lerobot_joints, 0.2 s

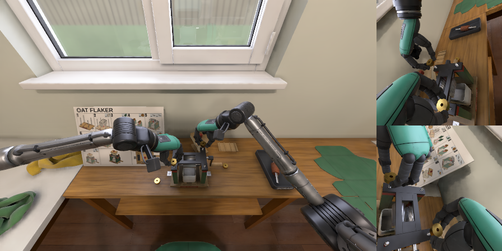R joints 33 27 -30 112 50 -84 -8, 460 -65 177, -1 0 -100, 61 79 -1, 16, tips 15 31 124, 24 64 125, 6 61 125, -10 42 56, -22 42 51. L joints 71 58 -81 131 61 -55 25, 374 57 180, 0 -1 -100, -62 78 -1, 16, tips 15 -31 124, 24 -63 126, 5 -61 125, -10 -42 56, -22 -42 51. Torso joints 320. Head 0 38. Camera 109 0 585, 75 0 -66, 0 -100 0
{"right_j1.pos": 33.2, "right_j2.pos": 27.0, "right_j3.pos": -30.0, "right_j4.pos": 111.9, "right_j5.pos": 49.5, "right_j6.pos": -84.5, "right_j7.pos": -8.1, "right_grip.pos": 17, "right_thumb_x.pos": 14.7, "right_thumb_y.pos": 31.3, "right_thumb_z.pos": 123.7, "right_index_x.pos": 24.0, "right_index_y.pos": 64.4, "right_index_z.pos": 125.3, "right_middle_x.pos": 5.9, "right_middle_y.pos": 60.9, "right_middle_z.pos": 125.2, "right_ring_x.pos": -10.0, "right_ring_y.pos": 42.5, "right_ring_z.pos": 55.9, "right_little_x.pos": -21.8, "right_little_y.pos": 41.6, "right_little_z.pos": 51.0, "left_j1.pos": 71.4, "left_j2.pos": 58.2, "left_j3.pos": -81.0, "left_j4.pos": 131.2, "left_j5.pos": 60.5, "left_j6.pos": -55.4, "left_j7.pos": 25.1, "left_grip.pos": 17, "left_thumb_x.pos": 15.0, "left_thumb_y.pos": -30.9, "left_thumb_z.pos": 124.1, "left_index_x.pos": 23.9, "left_index_y.pos": -63.1, "left_index_z.pos": 125.7, "left_middle_x.pos": 5.5, "left_middle_y.pos": -60.7, "left_middle_z.pos": 124.8, "left_ring_x.pos": -10.4, "left_ring_y.pos": -42.3, "left_ring_z.pos": 55.7, "left_little_x.pos": -22.1, "left_little_y.pos": -42.0, "left_little_z.pos": 50.8, "t1.pos": 320.2, "pan.pos": 0.0, "tilt.pos": 38.1}

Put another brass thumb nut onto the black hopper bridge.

{"right_j1.pos": 33.0, "right_j2.pos": 27.1, "right_j3.pos": -30.0, "right_j4.pos": 112.1, "right_j5.pos": 49.3, "right_j6.pos": -84.2, "right_j7.pos": -8.2, "right_grip.pos": 1, "right_thumb_x.pos": 17.0, "right_thumb_y.pos": 49.7, "right_thumb_z.pos": 117.4, "right_index_x.pos": 22.8, "right_index_y.pos": 54.2, "right_index_z.pos": 122.4, "right_middle_x.pos": 5.6, "right_middle_y.pos": 52.4, "right_middle_z.pos": 120.9, "right_ring_x.pos": -10.1, "right_ring_y.pos": 42.7, "right_ring_z.pos": 55.6, "right_little_x.pos": -21.0, "right_little_y.pos": 40.8, "right_little_z.pos": 51.9, "left_j1.pos": 71.3, "left_j2.pos": 58.3, "left_j3.pos": -81.0, "left_j4.pos": 131.3, "left_j5.pos": 60.5, "left_j6.pos": -55.3, "left_j7.pos": 25.1, "left_grip.pos": 1, "left_thumb_x.pos": 16.9, "left_thumb_y.pos": -50.7, "left_thumb_z.pos": 117.5, "left_index_x.pos": 22.0, "left_index_y.pos": -51.2, "left_index_z.pos": 121.8, "left_middle_x.pos": 6.0, "left_middle_y.pos": -52.7, "left_middle_z.pos": 121.3, "left_ring_x.pos": -10.6, "left_ring_y.pos": -42.6, "left_ring_z.pos": 55.6, "left_little_x.pos": -21.4, "left_little_y.pos": -41.1, "left_little_z.pos": 51.4, "t1.pos": 320.2, "pan.pos": -0.1, "tilt.pos": 38.1}
